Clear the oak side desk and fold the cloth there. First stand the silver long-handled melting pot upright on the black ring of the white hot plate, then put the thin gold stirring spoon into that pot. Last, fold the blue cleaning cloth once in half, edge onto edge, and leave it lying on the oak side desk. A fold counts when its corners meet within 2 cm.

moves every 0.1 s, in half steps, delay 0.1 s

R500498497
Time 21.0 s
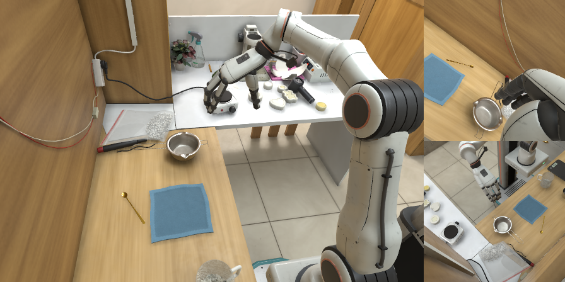C544 R524635433500600500401500484136t521485675i530648677m506649678r482650673l460647646e575567342

hold
Ri501500500m501500500r500485502l500497502
Ri503500500m502500500r501441491l502469509
Rm503500500r502416458l509424494
Ri503501500r503429424l511414454
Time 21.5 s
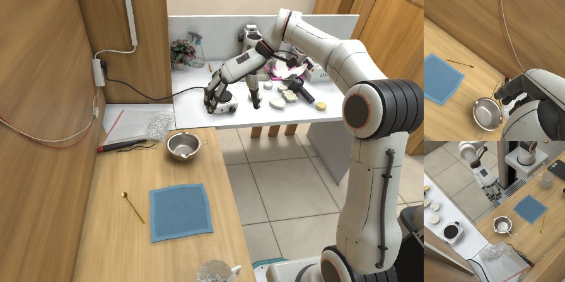C544 R524635433500600500401501484136t521485675i532648677m507649678r483608670l461627654e575567342

Rr501467433l506445432
Rr501494465l502484452
Rl499502479
R499500498i500499500r501501498l501501494
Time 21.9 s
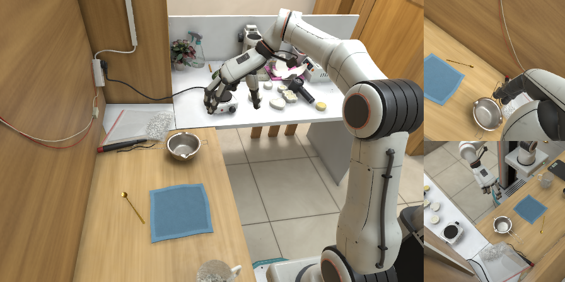C544 R524635433500600500401500484136t521484675i534648677m509649678r485556596l469554590e575567342

R496504498500502500500t500506502i500494501m500494500l501501495
R490508497501506502500t500511502i500489501m500488500
R479520498501512504500t500511501i500493499m500488500
R469532498501518509500t500511500i500496498m500488500
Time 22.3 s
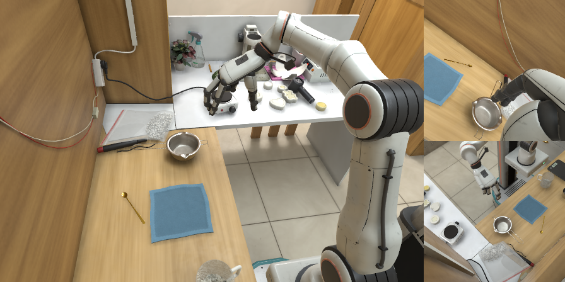C544 R522637433500600500401500487125t522492677i534637680m509640678r486557594l470555585e575567341

R457546499501526512500t500509499i500494498m500488500
R446558497503532515500t500511500i500489500m500488500
R439566497504536517500t500512500i500488500m500488500
R438566495504538517500t500512500i500487500m500489500
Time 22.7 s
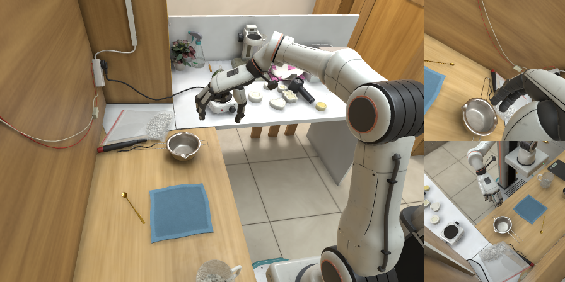C544 R511649433491600501401491507100t522505677i534627678m509625678r486557594l470555585e574565338

R445562495503534515500t500510500i500495500m500495500
R452550495504528512500t500503500i500495500m500496500
R466534497504522509500t500498500i500499500m500499500
R480522497503514508500t500503500i500496500m500497500r500500499l500500499
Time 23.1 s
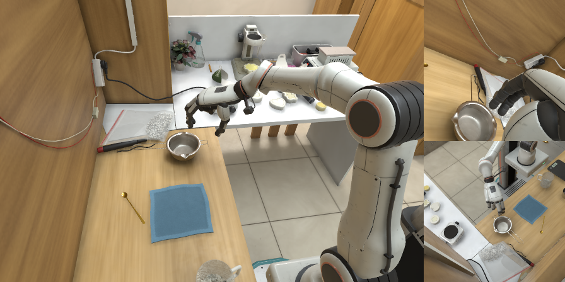C544 R499661433483598505406482530081t522515677i533618678m509617678r486557594l470555585e572564334

R490510497503506505500t500502500i500499500m500499500l501500500
R496502498t500504500i500498500m500498500l501500499
Rt499500500i500501500m500501500l501500500
hold
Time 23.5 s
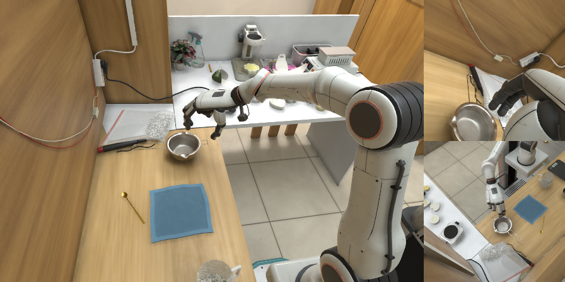C544 R497663433481598507408479534077t522517677i533616678m509615678r486557593l470555584e572564333

Rm500501500r500500501
hold
hold
R500498497
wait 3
R500504497
R500518497e500518500
R500534497e500536500
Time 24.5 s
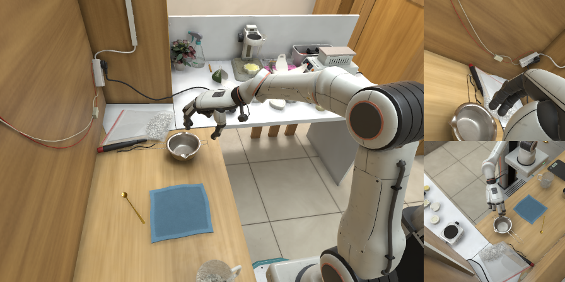C544 R497664433481598508408479534078t521517677i533616678m509616678r486557594l470555584e572564333

R499540498e500544500
R499534498e500542497
R500524497e500530497
hold
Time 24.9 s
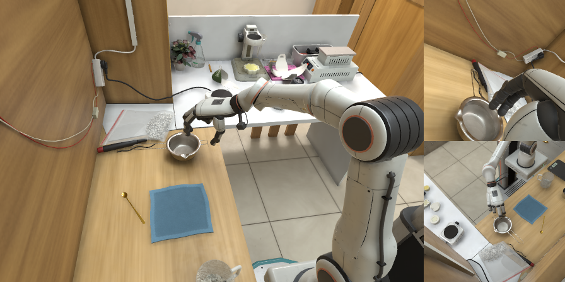C544 R497672433481598508408479534078t521517677i533616678m509616678r486557594l470555584e572572333

hold
hold
hold
hold
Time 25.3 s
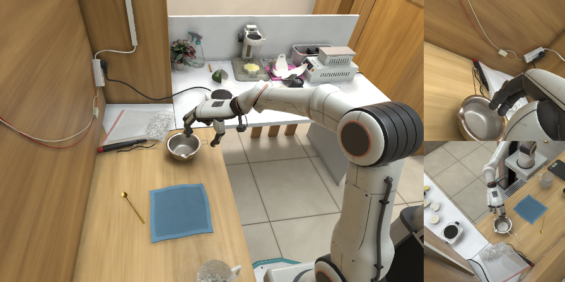C544 R497673433481598508408479534078t521517677i533616678m509616678r486557594l470555584e572574333

R497506500t500504500i500496500m500495500
R494518502t500505500i500495500
R489536505498502501500i500495500m500495500
R486550508t500504500i500495500m500495500
R485558506t500504500i500495500m500495500
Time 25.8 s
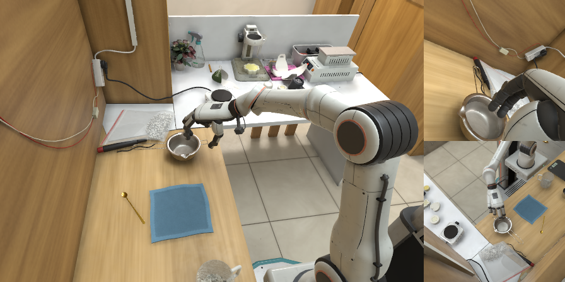C544 R496677434481598507408479535070t521521677i533612678m509612678r486557594l470555584e571575335

R485560503t500504500i500495500m500495500
R490550503t500504500i500495500m500495500
R491538501t500504500i500495500m500495500
R494526499t500504500i500495500m500495500
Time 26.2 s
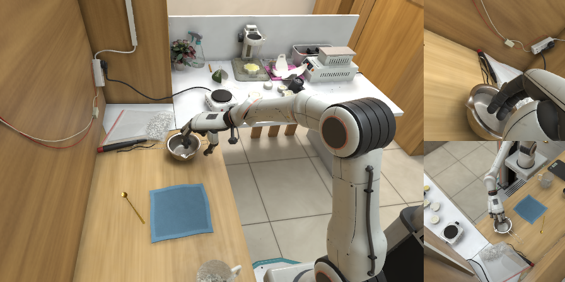C544 R493690435481598506408480535059t521525677i533606678m508605678r486557594l470555584e567579342

R497518500t500505500i500495500m500495500
R500508500t500505500i500495500m500495500
Rt500505500i500495500m501495500
Rt500505500i500495500m501495500
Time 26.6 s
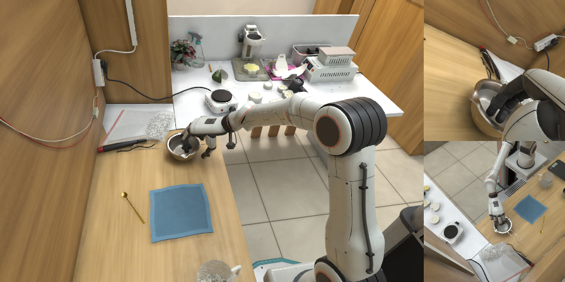C544 R492695436480598507409479535047t521531677i533599678m508599678r486557594l470555584e566580345

R499498498t500505500i500495500m500495500
Rt500505500i500495500m500495500
Rt500505500i500495500m500495500
Rt500505500i500495500m500495500
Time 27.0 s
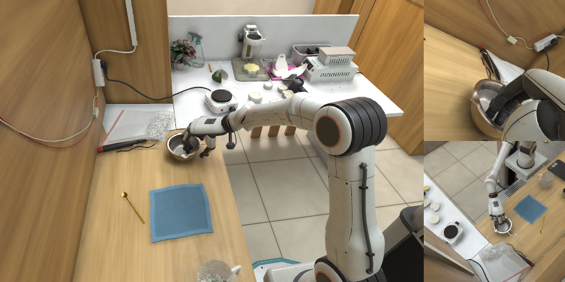C544 R492695436480598507409479535035t522537677i533593678m509593678r486557594l470555584e566580345

Rt500506500i500495500m500495500
Rt500505500i500495500m500495500
Rt500506500i500495500m500495500
Rt500505500i500495500m500495500
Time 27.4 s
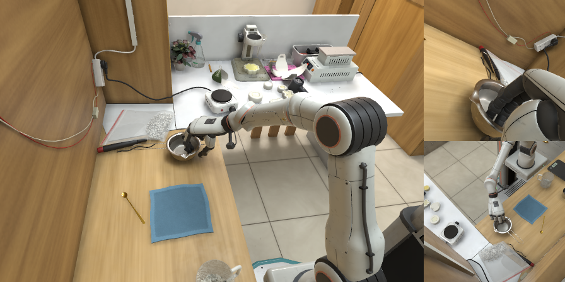C544 R492695436480598507409479535022t522543677i533587678m509586678r486557594l470555584e566580345

Rt500506500i500494500m500494500
Rt500506500i500494500m500494500
Rt499506500i500494500m500494500
Rt499506500i500494500m500494500
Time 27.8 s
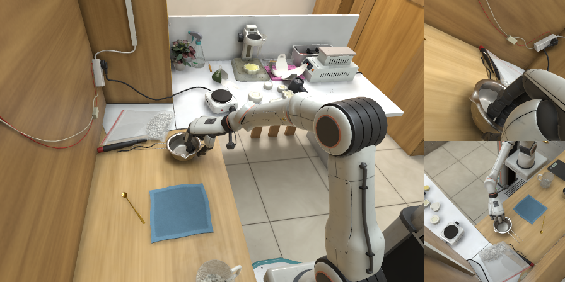C544 R492695436480598507409479535008t522550677i534580678m509579678r486557594l470555584e566580345

Rt500506500i500495500m500499500
Rt501507498i499497499m499497498r500500499
Rt502518493i498493496m499492495r500500496l500501497
Rt503527488i497487493m499486492l501500496
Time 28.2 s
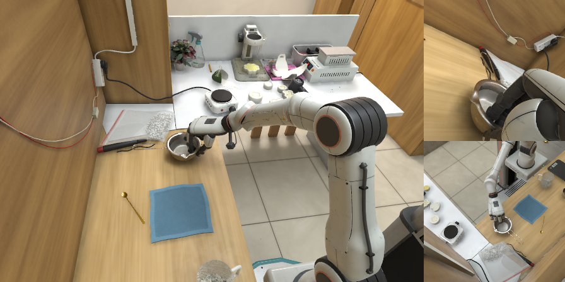C544 R492695436480598507409479535002t521553678i534576679m509577679r486557594l470555584e566580345

Rt503529488i497486494m499485492r500500496l501501496
Rr500500496l501501496
Rr500500496
Rr500501496l500501497
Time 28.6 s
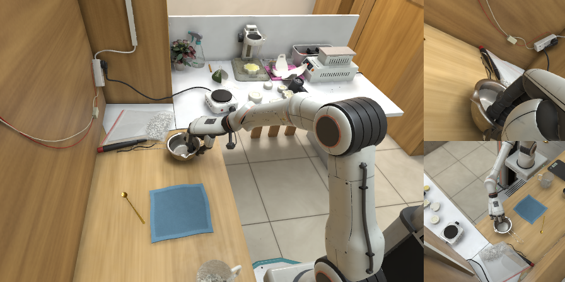C544 R492695436480598507409479535000t522555676i534575678m509576678r486557589l470556580e566580345

R500492497r500501496l500501497
R500482497
R500464497r499501496l500501497
R500446500501500502500
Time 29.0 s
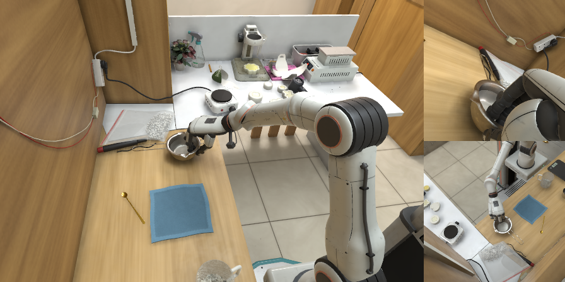C544 R492693435480598507409479535000t521555676i534575678m509576678r486558584l470558576e567579344

R501428502502500503500
R506416505i497486494r500502498l500501498
R516412518502504503500
R526420536502510503500
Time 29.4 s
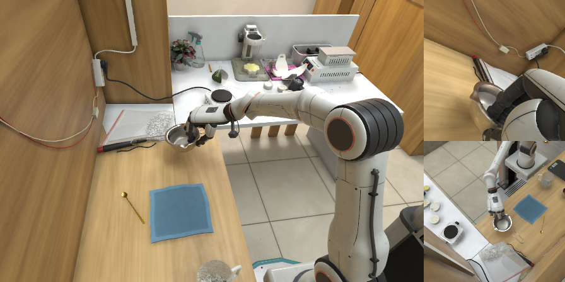C544 R492679436479597508409478535000t521556676i534576678m509576678r486559581l469559573e569576338

R539438555501516504500r500502499
R551458572501518504500
R553480578502520503500
R554490579504522502500
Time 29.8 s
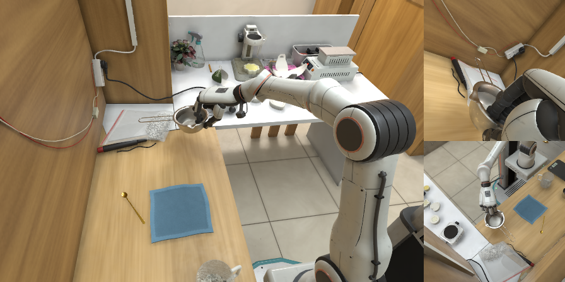C544 R500665448477597511414475544000t521556676i534575678m509576678r486561580l469559572e572576338

R554494582504522502500
R550494584504524502500
R543496585504524502500
R541498589504524502500
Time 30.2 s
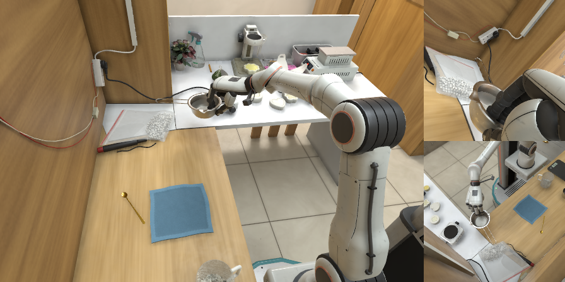C544 R512664467478596516423473557000t521556676i534575678m509576678r486561579l469559572e574579345

R537500589504524502500
R533500592503524500500
R526502592504524499500
R524504596504524499500
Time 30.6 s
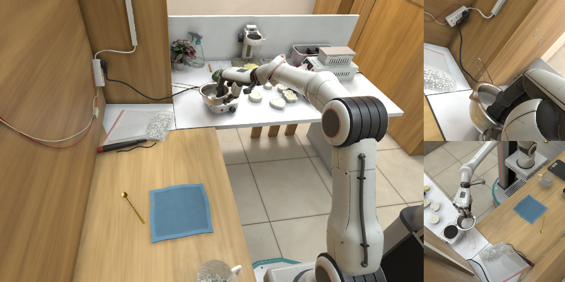C544 R521664487480596519434472570000t521556676i534575678m509576678r486561579l469559572e574586356

R519508589504524499500
R519512582504522499500
R511520561506516501500
R508528539506510501500
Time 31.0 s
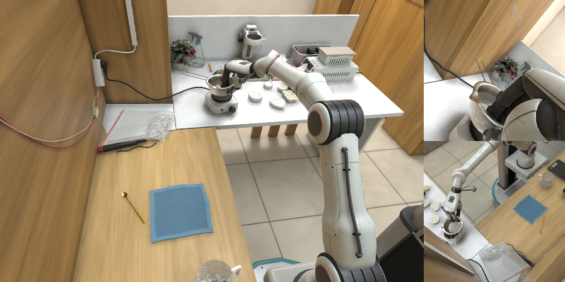C544 R527667507484596523447473580000t521556676i534575678m509576678r486561579l469559572e573597367

R503526518504506499500
R499518506
R497506500t504528489i496486494m498484492
hold
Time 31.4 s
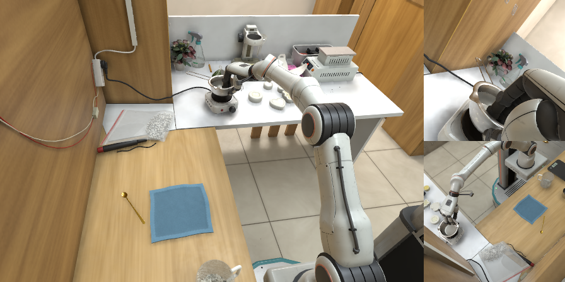C544 R528672513485596525451471582000t521556676i534575678m509576678r486561579l469559572e572601371

hold
hold
hold
R498498497
hold
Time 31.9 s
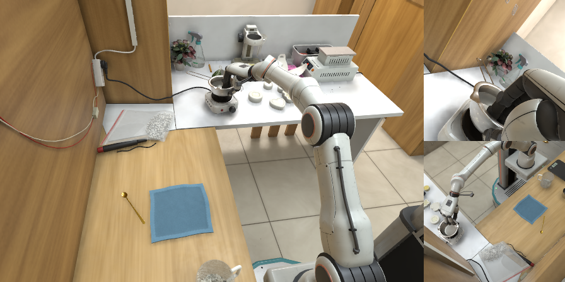C544 R528673513486596525451471582000t521555676i534575678m509576678r486561579l469559572e572601371

hold
R499496498
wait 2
R499500498
R500504500501500502500
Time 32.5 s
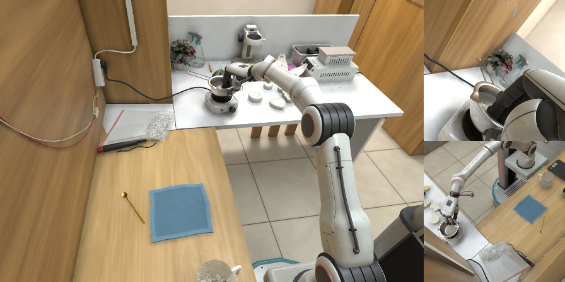C544 R527673513486596525451471582000t521555676i534575678m509576678r486561579l469559572e572601371

R501506502
R501508502
R498508501
R500508500
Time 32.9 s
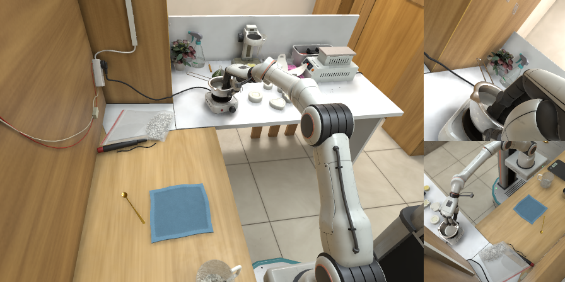C544 R528675514485596525451471582000t521555676i534575678m509576678r486561579l469559572e572602372

R500506500
R500506500
R500508500
R500508497
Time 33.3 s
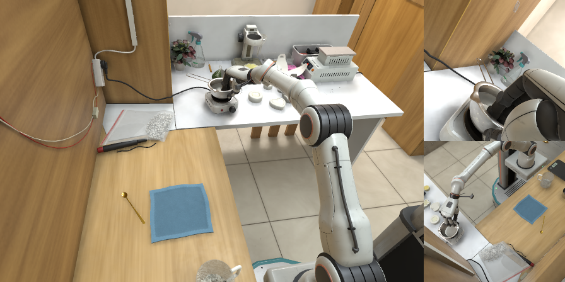C544 R527677514485596525451471582000t521555676i534575678m509576678r486561579l469559572e572603373

R500506497
R499506498
R499510498
R500498497
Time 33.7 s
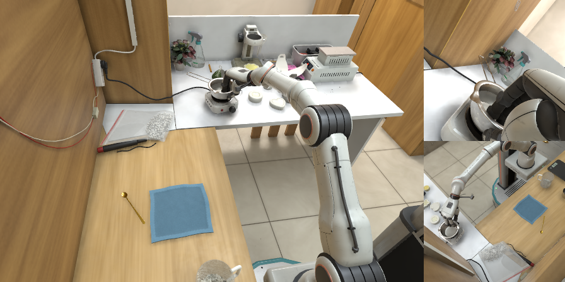C544 R527678514485595526451470582000t521555676i534575678m509576678r486561579l469559572e572603373

hold
R499498498
hold
hold
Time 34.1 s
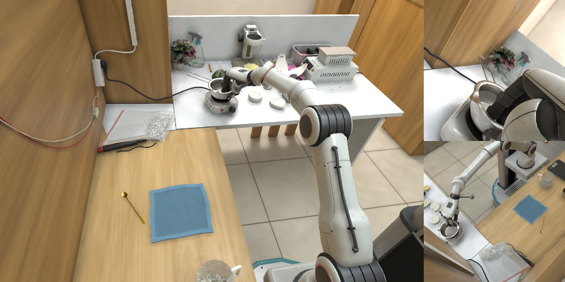C544 R527678514485596526451470582000t521555676i534575678m509576678r486561579l469559572e572603373

hold
Rt504525491i497487495m499486493
Rt502511496i498494498m500493497
R500498497498500501500t500499500i500501500m500501500
hold
Rt500499500i500502500m499502500
Rt500498500i500502500m500502500
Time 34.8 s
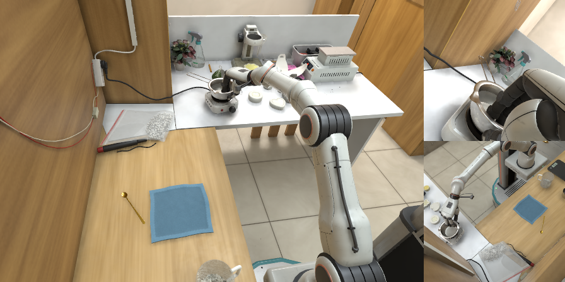C544 R528678514485596525451471582003t521553676i534577678m509577678r486561579l469559572e572603373

Rt500496500i500504500m500504500
Rt500490500i500510500m500511500r500497504l501498505
Rt500486500i500515500m500515500r500498504l500498504
Rt500483500i500516500m500517500r500497509l501497508
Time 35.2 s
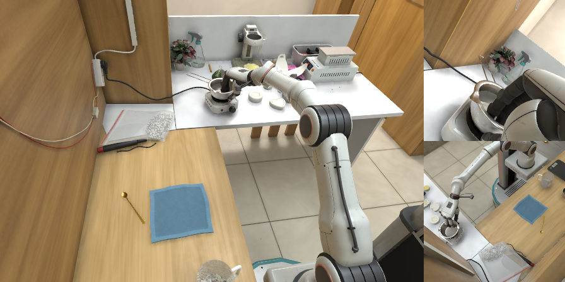C544 R528678514485596525451471582017t521547676i534584678m509586678r486560582l469558574e572603373

Rt500485500i500516500m500515500r500499506l500499505
Rt500491500l501500505
Rr500500503l501500502
Rr500500503l501500502
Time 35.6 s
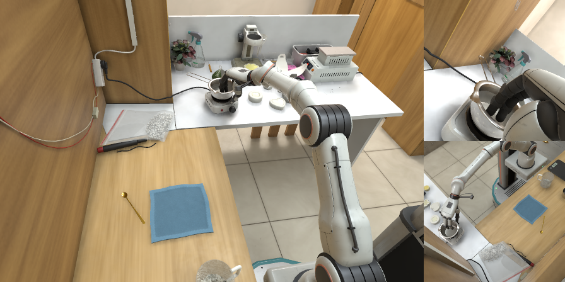C544 R528678514485596525451471582051t521530676i534602678m509603678r486558589l469557581e572603373

Rl500500502
R500490497r500500503l500500502
R503480493l500499502
R506458488r500499502
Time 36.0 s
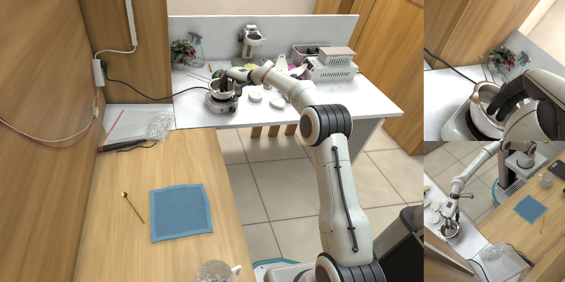C544 R528677514485596525451471582052t521529676i534603678m509603678r486558593l469556584e572603373

R509440481
R511428477l501500500
R511426477
R510440483
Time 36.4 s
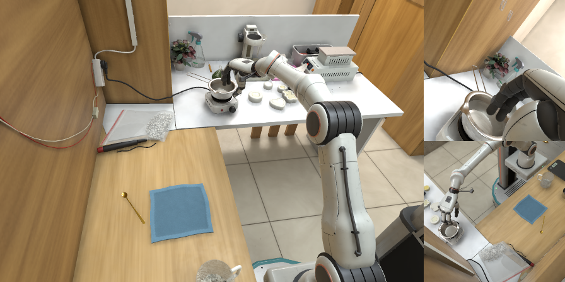C544 R530664510484595525452470582052t521530676i534603678m509603678r486557594l470555585e573597368

R506460488
R503480493
hold
hold
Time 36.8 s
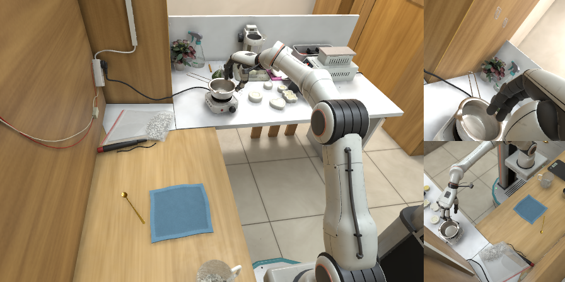C544 R531657508485596525451471582052t521530676i534603678m509603678r486557594l470556585e574594365

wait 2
Ri500501500
Rt500493501i499509502m500492496
Rt500479503i495524503m498470475
Rt500464501i491535501m499463452
Rt500464498i491530498m501472442
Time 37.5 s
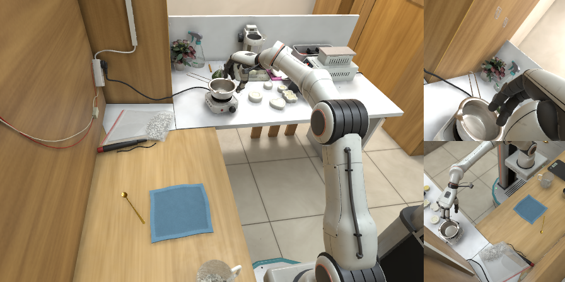C544 R531657508485596525451471582064t521515679i531621681m507582662r486557594l470556585e574594365

Rt500476496i492521495m502489456
Rm501497481
Ri498505498m500498491
Rm500499495
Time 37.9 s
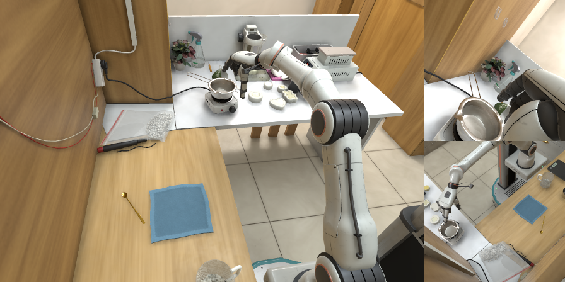C544 R531657508485596525451471582099t521485675i521648676m509562610r486557594l470556585e574594365

hold
R495498493t501504501i500489502
R491498487502496499500t500510501i500483502
R482500471500488497500t500513501i500483501
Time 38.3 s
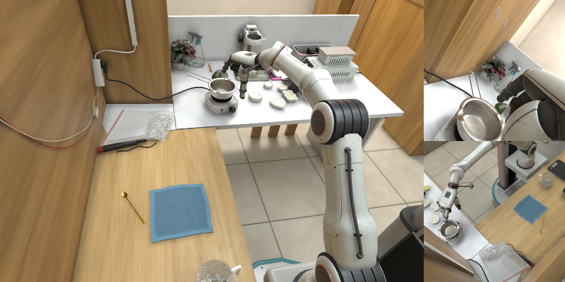C544 R530657508485596525451471582094t521487676i521642677m509562605r486557594l470556585e574594365

R474502453499482496500t500513500i500488500
R462502436499474496500t500512500i500488500
R450502420498468494500t500512500i500487500
R445504412497464492500t500513500i500488500
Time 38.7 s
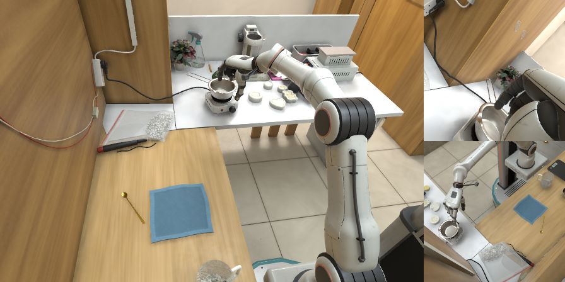C544 R524658497484596523437472573067t521504677i521623678m509562605r486557594l470556585e574590360

R442504409497462492500t500512500i500488491
R445504409497462492500t500510500i500488484
R443504406495460493500t500509495i502488480
R441504407495460493500t500510488i502490487
